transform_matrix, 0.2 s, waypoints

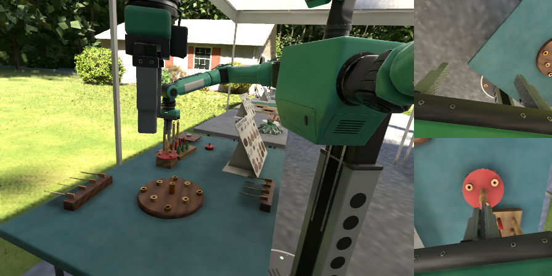R 569 -427 187, 0 0 -100, 90 -43 0, 7. L 589 369 450, 0 0 -100, 0 -100 0, 110. Base. Camera 564 685 515, -17 -94 -30, -98 15 8
right matrix: 0.434 0.901 0.002 0.569 0.901 -0.434 0.000 -0.427 0.001 0.002 -1.000 0.187; gripper: 0.007
left matrix: 1.000 0.001 -0.002 0.589 0.001 -1.000 0.000 0.369 -0.002 0.000 -1.000 0.450; gripper: 0.110
base: 0.000 0.000 0.000

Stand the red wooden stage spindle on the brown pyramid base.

right matrix: 0.434 0.901 0.004 0.569 0.901 -0.434 0.000 -0.427 0.002 0.004 -1.000 0.208; gripper: 0.000
left matrix: 1.000 0.001 -0.001 0.589 0.001 -1.000 0.000 0.369 -0.001 0.000 -1.000 0.450
